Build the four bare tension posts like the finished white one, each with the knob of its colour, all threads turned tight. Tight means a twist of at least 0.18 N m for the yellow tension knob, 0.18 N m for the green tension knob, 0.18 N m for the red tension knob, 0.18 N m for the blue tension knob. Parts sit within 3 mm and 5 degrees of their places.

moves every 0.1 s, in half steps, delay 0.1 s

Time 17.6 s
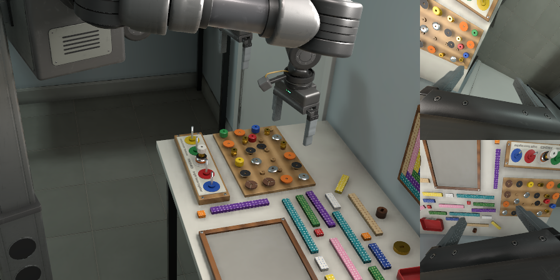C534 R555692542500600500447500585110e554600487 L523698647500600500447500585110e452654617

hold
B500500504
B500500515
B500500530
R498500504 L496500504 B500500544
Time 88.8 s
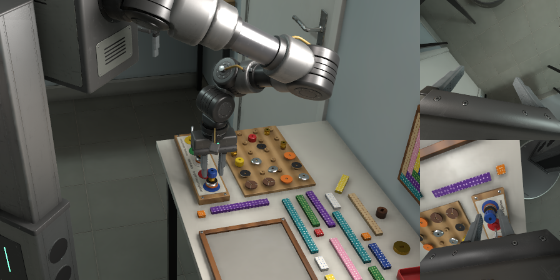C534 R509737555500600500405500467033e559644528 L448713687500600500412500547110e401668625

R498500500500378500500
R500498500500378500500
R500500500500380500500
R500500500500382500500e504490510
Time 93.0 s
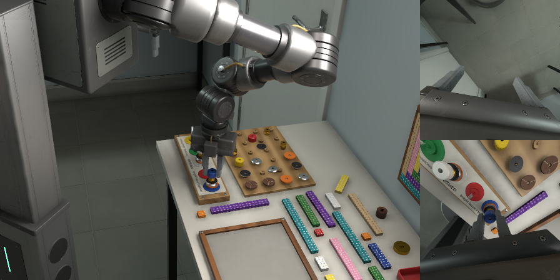C534 R509737555500600500595500468025e560639533 L448713687500600500412500547110e401668625

R500500500500614500500e500504494
R500500500500614500500
R500500500500616500500
R500500500500614500500
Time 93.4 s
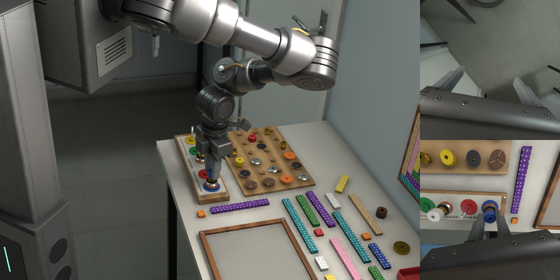C534 R509737555500600500542500409025e560641532 L448713687500600500412500547110e401668625

R500500500500616500500
R502500500500616500500e498504494
R502500500500616500500
R502500500500616500500
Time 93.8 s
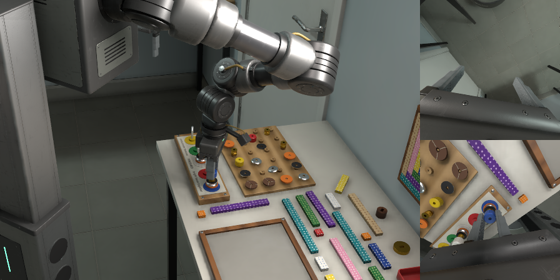C534 R509737555500600500465500406025e560643529 L448713687500600500412500547110e401668625

R500500500500614500500
R500500500500614500500
R500500500500616500500e498504496
R500500500500610500500
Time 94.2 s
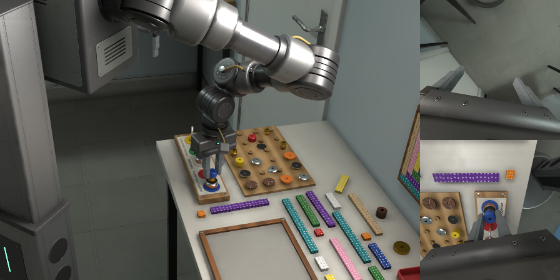C534 R509737555500600500408500461025e559644527 L448713687500600500412500547110e401668625

R500500500500588500500
R500500500500562500500
R500500500500550500500
R500500500500548500500
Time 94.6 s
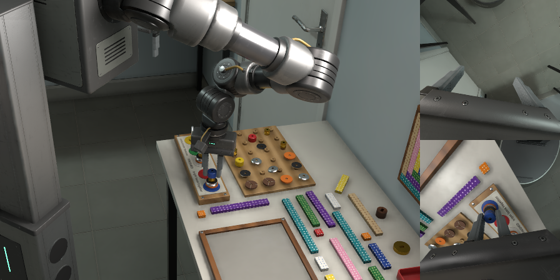C534 R509737555500600500402500522025e559645526 L448713687500600500412500547110e401668625

R500500500500548500500
R500500500500542500500
R500500500500526500500
hold
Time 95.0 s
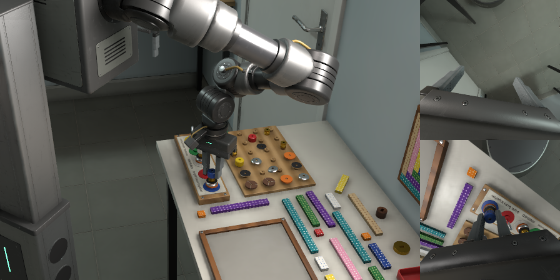C534 R509737555500600500414500551025e559646526 L448713687500600500412500547110e401668625

hold
R500500500500504500500
R500500500500512500500
R500500500500522500500
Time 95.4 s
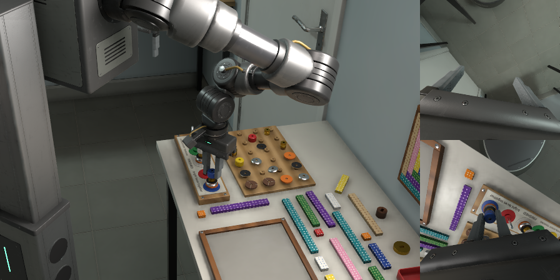C534 R509737555500600500417500556025e558646525 L448713687500600500412500547110e401668625

R500500500500518500500
hold
hold
R500500498500512500500
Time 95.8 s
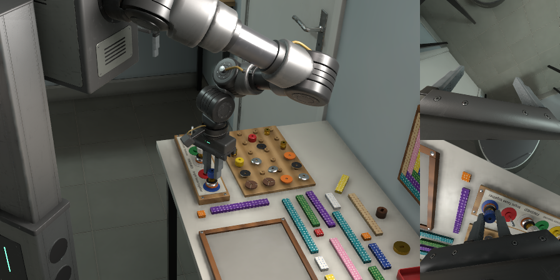C534 R509737556500600500423500564025e558646525 L448713687500600500412500547110e401668625

R500500498500522500500e502496504
R500500500500518500500
hold
R502500500500504500500
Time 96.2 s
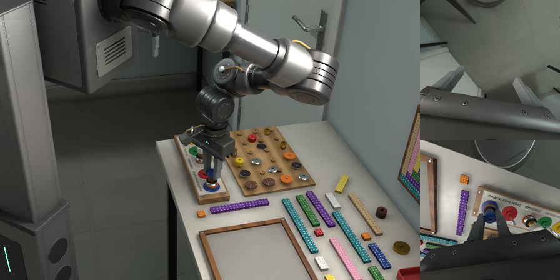C534 R509737555500600500429500570025e559646526 L448713687500600500412500547110e401668625

hold
hold
R502500500500502500519
hold
hold
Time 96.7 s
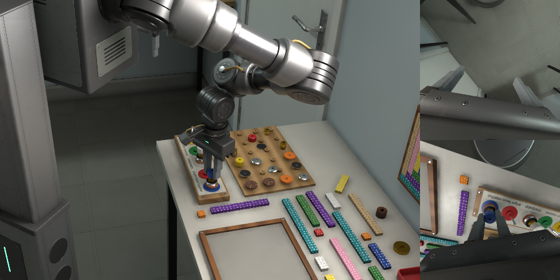C534 R509737555500600500430500571028e559646526 L448713687500600500412500547110e401668625

hold
R498500500
hold
R498488500500482500500
R500468502500448500500
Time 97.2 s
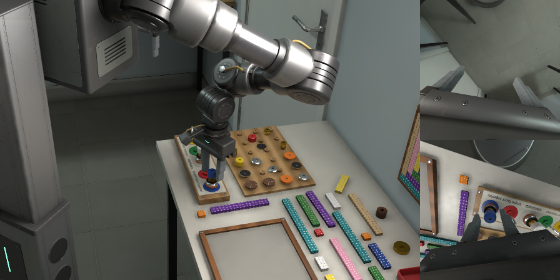C534 R509737555500600500430500572043e559646526 L448713687500600500412500547110e401668625

R505460514500418500500
R508468534500402500500
R512480551498396500500
R513492559498394500500
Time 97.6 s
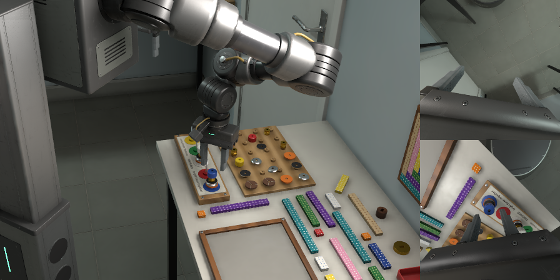C534 R510731559500600501405500530043e560642529 L448713687500600500412500547110e401668625

R515498563500394500500e496482546
R515500563500394500500
R515498561500394500500
R515500561500394500500
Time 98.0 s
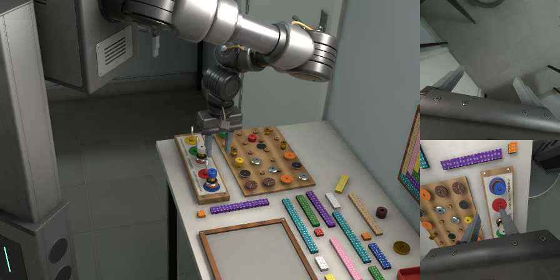C534 R513730571500600500409500458043e559639538 L448713687500600500412500547110e401668625

R515504561502392500500
R515508561502394500500
R515512561500392500500e488486545
R515516559500394500500e486484547
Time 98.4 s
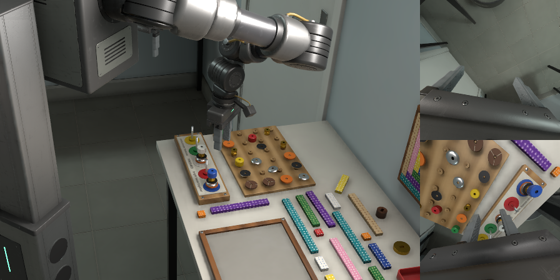C534 R516731583500600500462500407043e557637546 L448713687500600500412500547110e401668625

R513518559502394500500e484486545
R513522557502394500500
R513524555500394500500
R515524557500392500500
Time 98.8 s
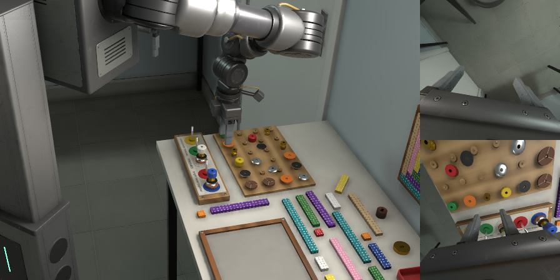C534 R519734595500600500534500406043e554634556 L448713687500600500412500547110e401669625

R513522553502406500500
R512518547502430500500
R507512530500458500500
R503506514
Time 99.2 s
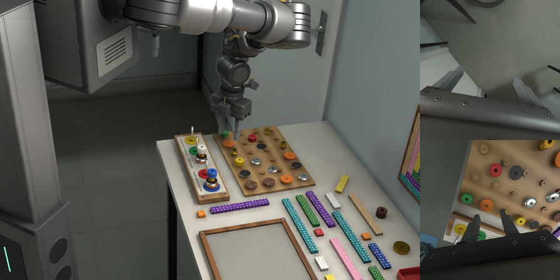C534 R521739606500600500584500445043e548633564 L448713687500600500412500547110e401669625

R502500504
R500498500502500500500
hold
hold
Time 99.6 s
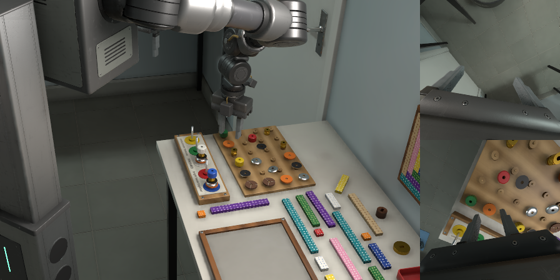C534 R522740608500600500588500452043e547633566 L448713687500600500412500547110e401669625

R498514500
R498526500
R498536498
R498538498
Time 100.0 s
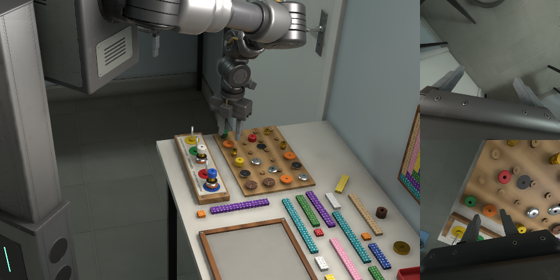C534 R522742608500600500588500452043e546635566 L448713687500600500412500547110e401669625

R500532498
R500522500
R500510502
hold
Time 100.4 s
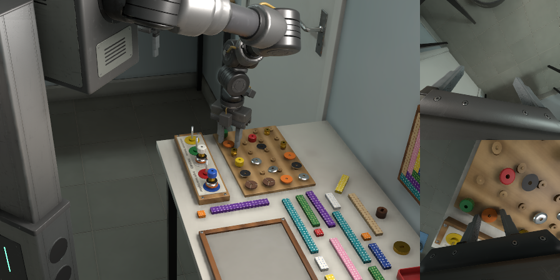C534 R522749608500600500588500452043e544639566 L448713687500600500412500547110e401669625

hold
R500500498500500500460
R500500498500500500460
R500500500500500500460
R500500500500500500490
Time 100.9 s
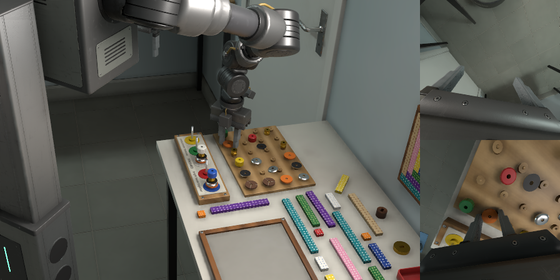C534 R522749608500600500588500452032e544639566 L448713687500600500412500547110e401669625

R500496500500500500490
R500480500500500500490e506482506
R496460500
R480442501502500502500
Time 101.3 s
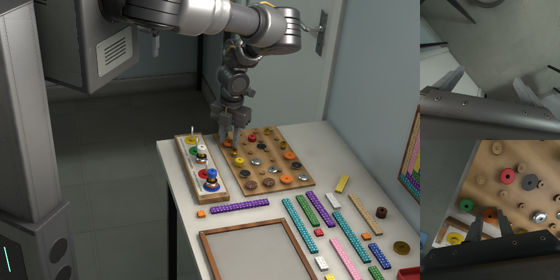C534 R522747608500600500588500452032e544638567 L448713687500600500412500547110e401669625

R458434502502500504500
R432438507504500508500
R410452508506500510500
R404476507505500512500
